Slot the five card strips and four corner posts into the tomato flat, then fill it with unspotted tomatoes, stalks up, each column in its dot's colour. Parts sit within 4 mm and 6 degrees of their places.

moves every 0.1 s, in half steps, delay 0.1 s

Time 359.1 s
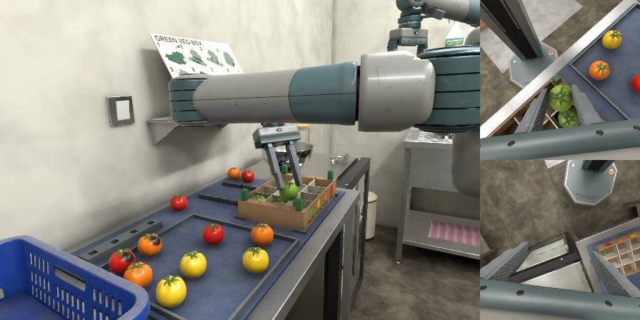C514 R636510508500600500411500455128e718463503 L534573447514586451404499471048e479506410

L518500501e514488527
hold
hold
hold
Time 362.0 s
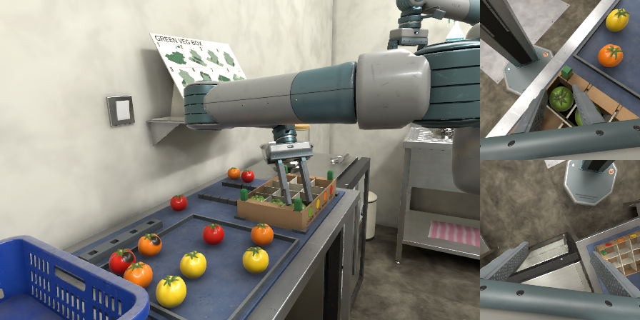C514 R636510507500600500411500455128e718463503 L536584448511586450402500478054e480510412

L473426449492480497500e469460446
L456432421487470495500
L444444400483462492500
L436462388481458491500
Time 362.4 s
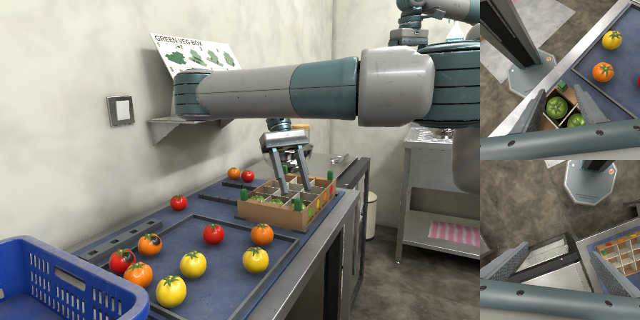C514 R636510507500600500411500455128e718463503 L531572439519583448406500467058e474504399

L435480385481456491500
L435498385482456490500e463508354
L436514386482456489500
L436526388483456488500
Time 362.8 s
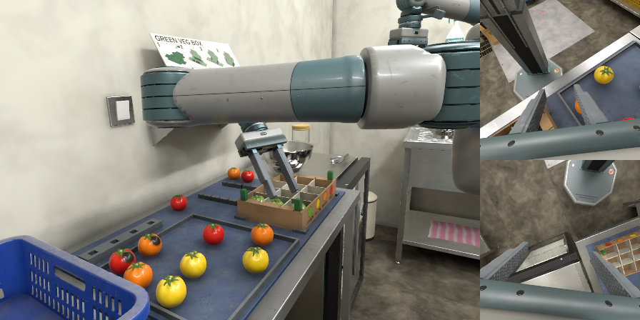C514 R636510507500600500411500455128e718463503 L520569420537576447417501444058e466505373

L437536390483456488500
L439544394485458487500
L442546401487460486500
L453540420491468489500
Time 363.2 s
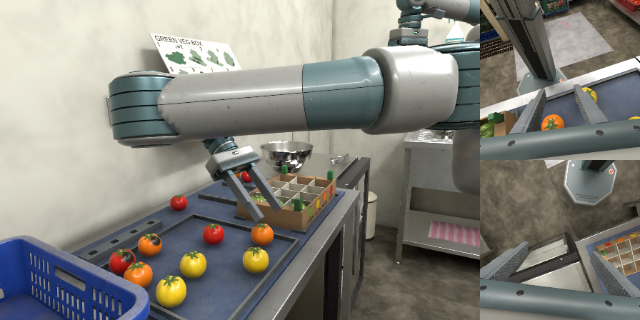C514 R636509507500600500411500455128e718463503 L509576402556568452435501424058e466510348

L467530440492476493500
L483518466
L493508485497494499500
hold
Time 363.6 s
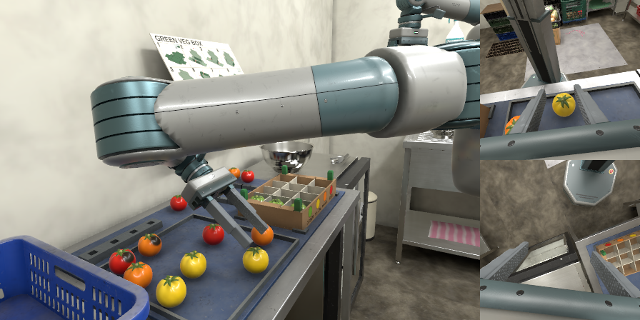C514 R635509507500600500411500455128e718463503 L503581392566563458446500416058e467511340

hold
hold
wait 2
L504496500
hold
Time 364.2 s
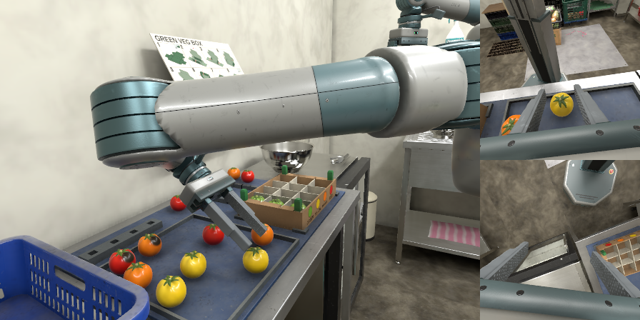C514 R635509507500600500411500455128e718463503 L503581392566563458446500416058e467511340

hold
hold
hold
L506510499
L506522499e498500514
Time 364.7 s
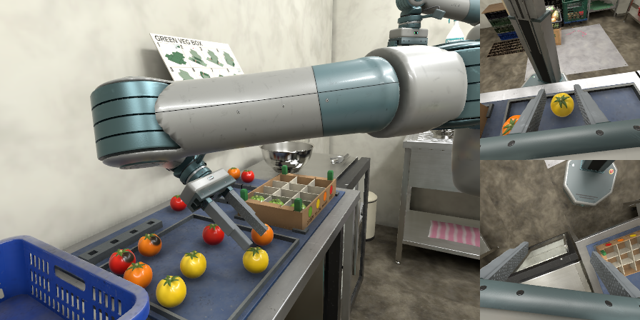C514 R635510507500600500411500455128e718463503 L503581392566563458446500416058e467511340

L506532499
L504534498
L504532498
L504528498
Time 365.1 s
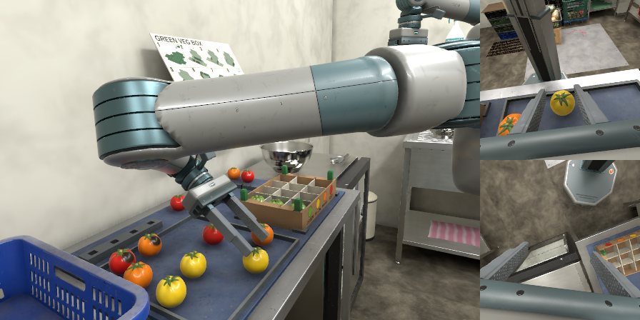C514 R636510507500600500411500455128e718463503 L504586392566563458446500416058e467512342

hold
hold
L502500499
L502498499503500501497
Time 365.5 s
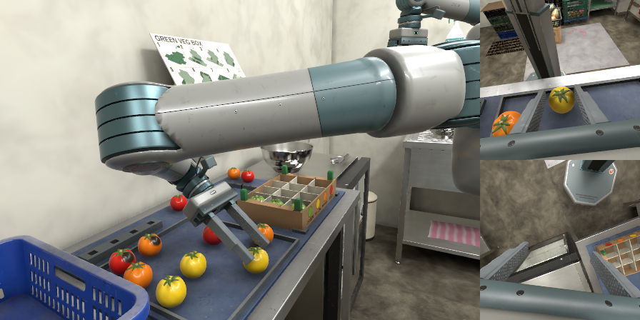C514 R635510507500600500411500455128e718463503 L504589392566563458446500416058e467513342

hold
hold
L502498499500500500497
hold
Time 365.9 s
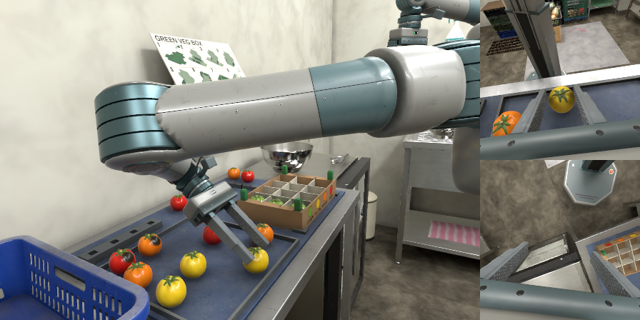C514 R636509507500600500411500455128e718463503 L504589392566563459446501416052e467512342

L504498498500500500497
hold
L504498498500500500497
hold
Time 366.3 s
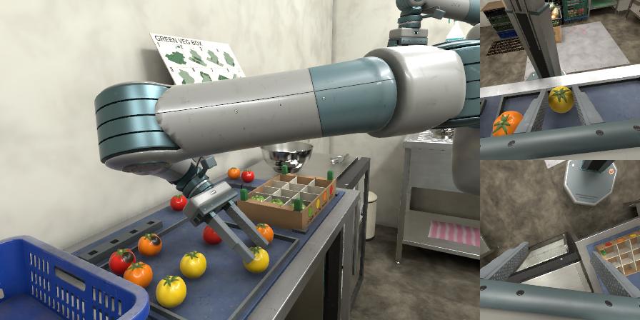C514 R635510507500600500411500455128e718463503 L504589392566563459446501416049e467512342

hold
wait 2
L502476499500500500497
L506454504500498500496
L518428525500492500508
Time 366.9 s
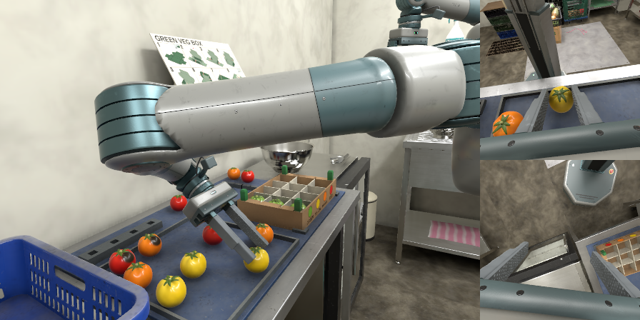C514 R635510507500600500411500455128e718463503 L504588392566563459446501416046e467512341

L533414549500484500500
L549408574500476500500
L559410592499470498500
L567416606499466498500e494482540
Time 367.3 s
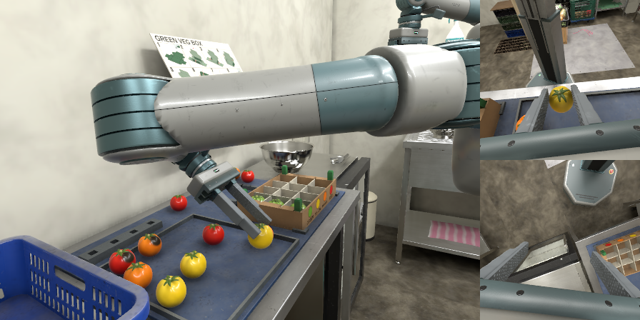C514 R635509507500600500411500455128e718463503 L509574401569564465455500411046e467509343

L571424613499464498500e494480549
L576440619500462500500e494482555
L577458623500462500500e495488557
L580480629502460499500e496496565
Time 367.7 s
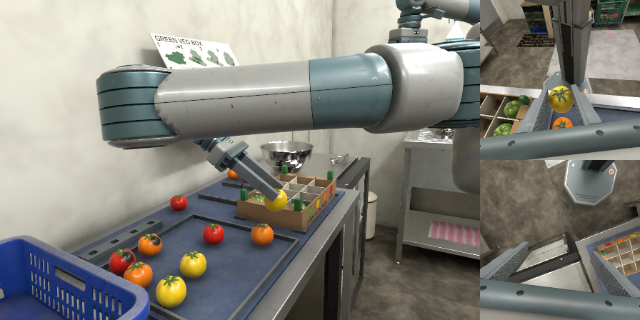C514 R635510507500600500411500455128e718463503 L521562420575563479474500404046e466506351

L579496631502458499500
L578516629501458497500
L577530628501458497500
L573542623502460499500
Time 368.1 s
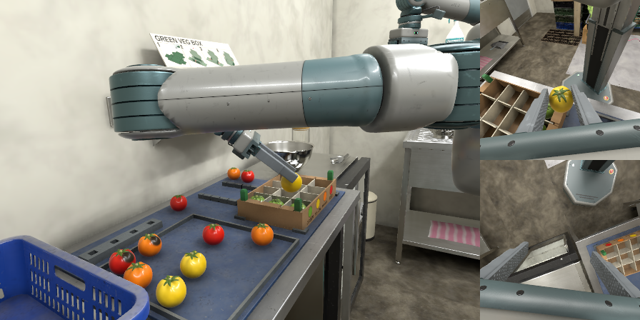C514 R636510507500600500411500455128e718463503 L534562442578563497497500400046e466507363

L568548616503462501500e508518576
L556542595503468501500e508510567
L540534570502476499500e509512553
L523520540
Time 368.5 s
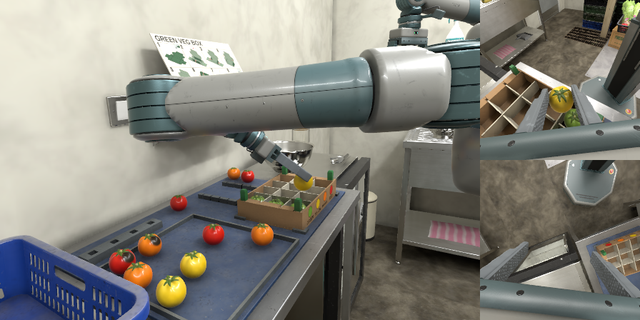C514 R636510507500600500411500455128e718463503 L545569461577563513517500401046e467509374

hold
L503504503501498502500
L501500497
hold
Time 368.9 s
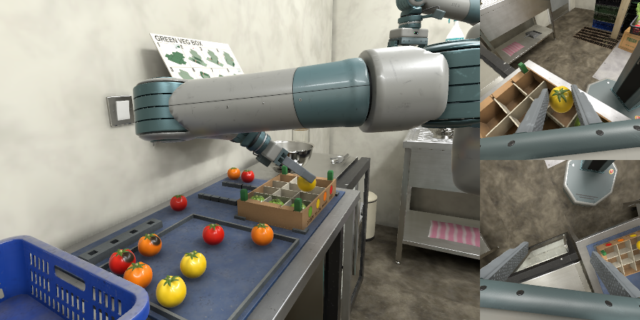C514 R636510507500600500411500455128e718463503 L547571465576563517521500402046e467510375

hold
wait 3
L501500497
hold
hold
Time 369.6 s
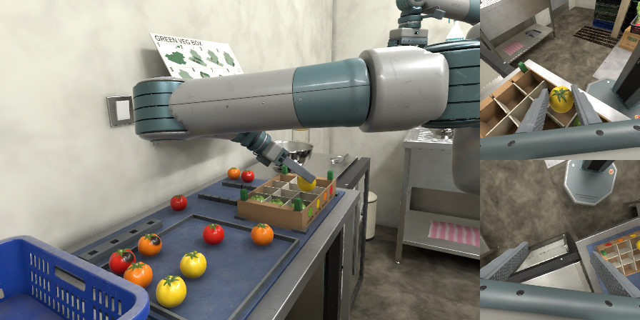C514 R636510507500600500411500455128e718463503 L547572465576563517521500402046e467510375

L501498497
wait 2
L501512497
L501526497
L501544497
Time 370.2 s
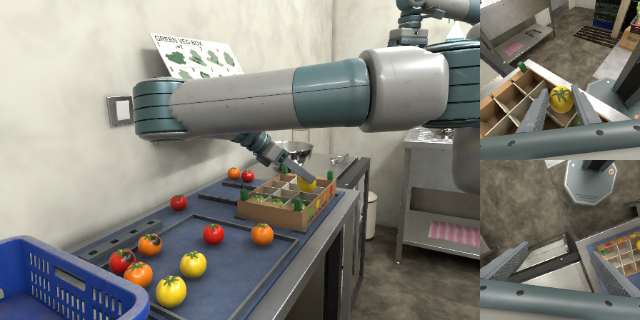C514 R636510507500600500411500455128e718463503 L547573464576563517521500402046e467511375

L501550497500498500500
L501548497
L502540499
L502530499
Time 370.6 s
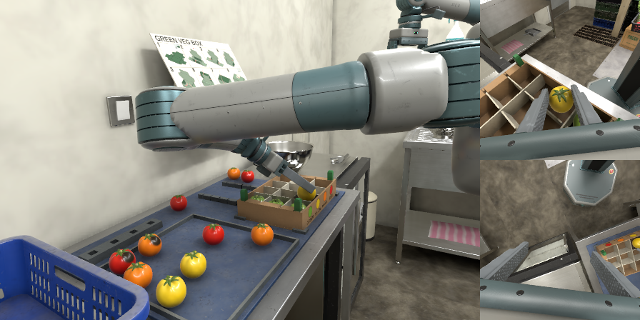C514 R636510507500600500411500455128e718463503 L547581464576563517522500402046e467515376

L502522499
hold
L501506497
hold
